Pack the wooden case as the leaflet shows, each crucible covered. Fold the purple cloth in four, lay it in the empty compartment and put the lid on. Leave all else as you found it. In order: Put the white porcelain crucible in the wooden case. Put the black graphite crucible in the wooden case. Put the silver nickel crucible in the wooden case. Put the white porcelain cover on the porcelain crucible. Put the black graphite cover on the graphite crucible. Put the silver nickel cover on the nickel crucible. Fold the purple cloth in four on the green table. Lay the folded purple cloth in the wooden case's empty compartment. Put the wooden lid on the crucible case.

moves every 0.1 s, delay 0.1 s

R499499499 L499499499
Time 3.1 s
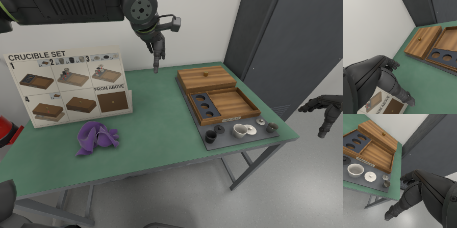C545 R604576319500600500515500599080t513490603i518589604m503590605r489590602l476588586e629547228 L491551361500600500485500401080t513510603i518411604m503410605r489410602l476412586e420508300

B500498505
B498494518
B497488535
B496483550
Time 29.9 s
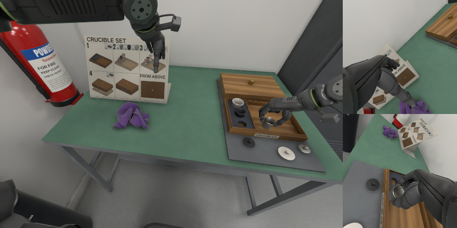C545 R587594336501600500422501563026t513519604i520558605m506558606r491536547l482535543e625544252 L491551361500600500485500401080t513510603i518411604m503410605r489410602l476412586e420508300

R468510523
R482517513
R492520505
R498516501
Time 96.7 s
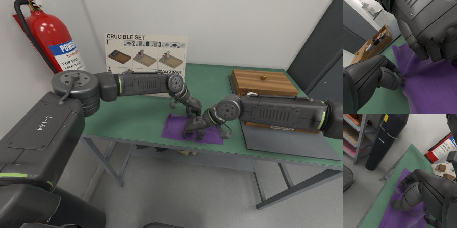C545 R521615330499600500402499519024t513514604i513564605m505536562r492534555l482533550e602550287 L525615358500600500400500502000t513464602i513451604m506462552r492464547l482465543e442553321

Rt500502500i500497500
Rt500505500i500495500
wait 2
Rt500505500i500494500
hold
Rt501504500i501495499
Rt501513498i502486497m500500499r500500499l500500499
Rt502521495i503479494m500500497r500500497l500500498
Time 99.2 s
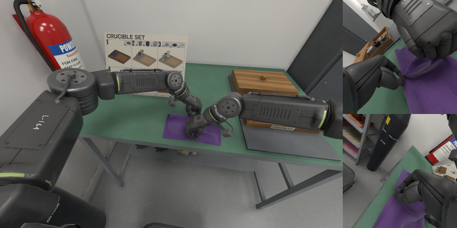C545 R521613331499600500401499514000t513533603i514544604m506538552r491536547l482535543e602550287 L524612358500600500400500504000t513464603i513451604m506462552r492464547l482465543e441552321

R505470499501498504500 L504463497500501495500e496487499
R506462498501499505500 L505459498499500494500t501492497e497486499
R507457497500500506500t501509497 L507457498499500494500e498484498
R509455497500500506500i501493497 L509458497499500494500i501508497
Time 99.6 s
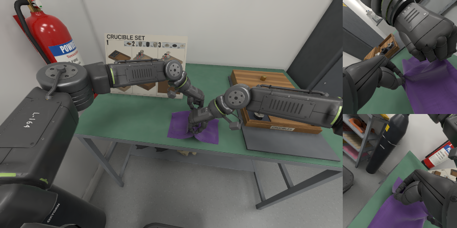C545 R523603331495600501401495512000t513533603i514544604m506538552r491536547l482535543e605549285 L526600357506600500400506505000t513464603i513451604m506462552r492464547l482465543e439548320

R511455497500500507500 L512459496500501494500
R515457497501501506500e514491484 L517461496500501494500
R519460496501501506500t501508497e515492482 L521463495500501494500t501493497
R525461495501501506500e517492478 L526465495500501494500
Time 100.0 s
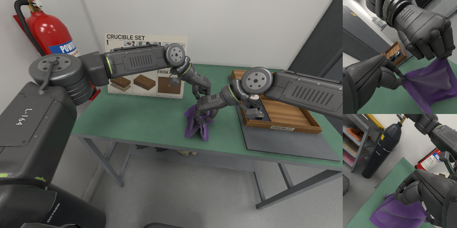C545 R527588330487599502402487512000t513533603i514545604m506538552r491536547l482535543e610546280 L531586356513599499401513506000t513464603i513451604m506462552r492464547l482465543e440543320

R530463494501501506500 L531466494499502494500
R536465493500502506500 L534468493499502495500
R539467492500502505500 L537469493500502495500
R540469492500502505500 L537472492500502495500e534492498
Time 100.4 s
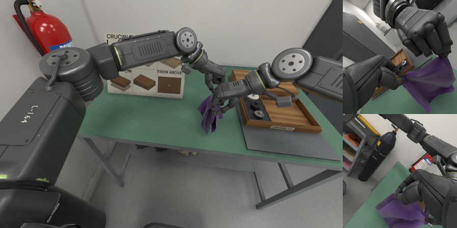C545 R538575328480598503403480514000t513533603i514545604m506538552r491536547l482535543e616543271 L542574355519598498402519508000t513464603i513452604m506462552r492464547l482465543e447540320

R538471493501502504500 L534474493500502495500e533492497
R531475494500502503500 L529478494500501496500
R523481495500501502500 L522482495500501496500
R513488497 L513489497
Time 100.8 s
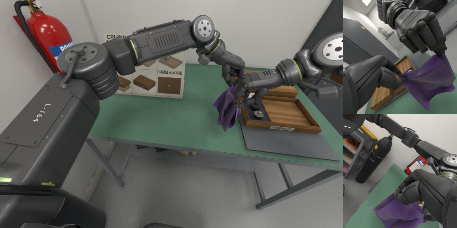C545 R550566326475597505405475516000t513533603i514545604m506538552r491536547l482535543e621543262 L554566353524597497403524510000t513464603i513452604m506462552r492464547l482465543e457537319

R506495498500500501500
R500498499
hold
hold
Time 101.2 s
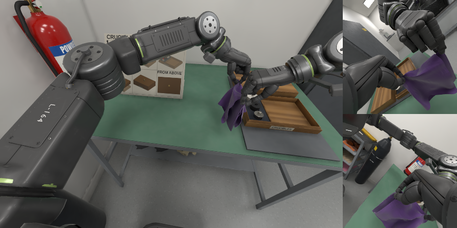C545 R553564326474596505405474517000t513533603i514545604m506538552r491536547l482535543e622543260 L556564352526597497404526510000t513464603i513452604m506462552r492464547l482465543e461537319

hold
hold
L498499499
R498499499 L497499499
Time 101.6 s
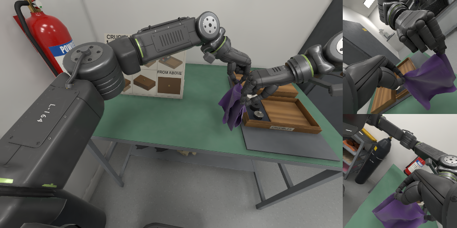C545 R553564326474596504405474517000t513533603i514545604m506538552r491536547l482535543e622543260 L556564352526597497404526510000t513464603i513452604m506462552r492464547l482465543e461537319

hold
hold
L499499498
hold
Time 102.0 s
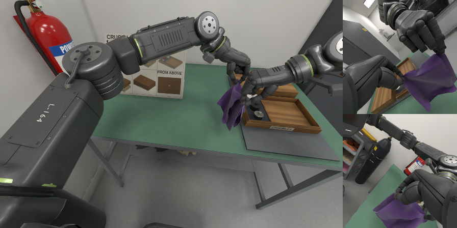C545 R552564326474596505405474517000t513533603i514545604m506538552r491536547l482535543e622543260 L556564353526597497404526510000t513464603i513452604m506462552r492464547l482465543e461537319

hold
hold
hold
hold
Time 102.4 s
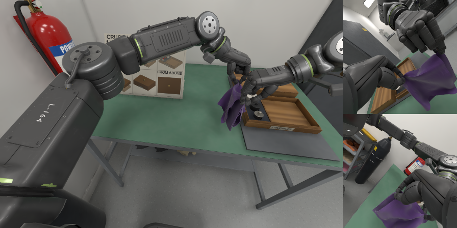C545 R552564326474596505405474517000t513533603i514545604m506538552r491536547l482535543e622543260 L556564352526597497404526510000t513464603i513452604m506462552r492464547l482465543e461537319

hold
hold
hold
B502496500
B505488500
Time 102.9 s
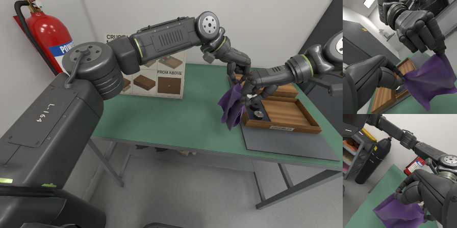C545 R552564326474596504405474517000t513533603i514545604m506538552r491536547l482535543e622543260 L556564352526597497404526510000t513464603i513452604m506462552r492464547l482465543e461537319

B508479500
B511470500
B513463500
B516456500
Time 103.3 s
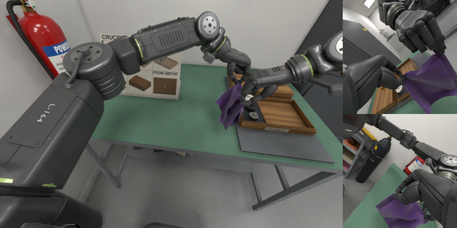C545 R553564326474597504405474517000t513533603i514545604m506538552r491536547l482535543e623543260 L556564353526596497404526510000t513464603i513452604m506462552r492464547l482465543e462537319

R500500498 B519450500
B521445500
B522441500
B523438499
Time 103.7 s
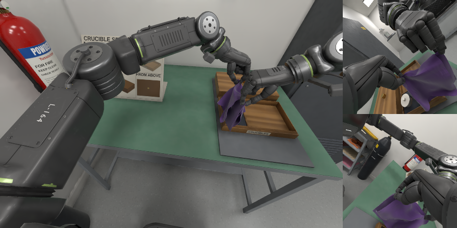C545 R553564326474597505405474517000t513533603i514545604m506538552r491536547l482535543e623544260 L556564353526597497404526510000t513464603i513452604m506462552r492464547l482465543e461537319

B523437499
B523436500
B524437500
B523439500
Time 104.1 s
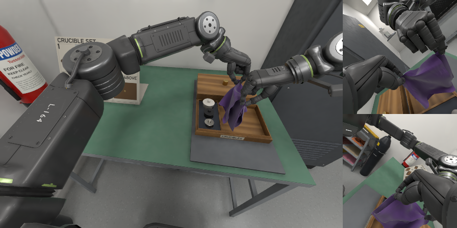C545 R552564326474596504405474517000t513533603i514545604m506538552r491536547l482535543e622544260 L556564352526597497404526510000t513464603i513452604m506462552r492464547l482465543e461537319

B522442500
B520446500
B518451500
B516458500
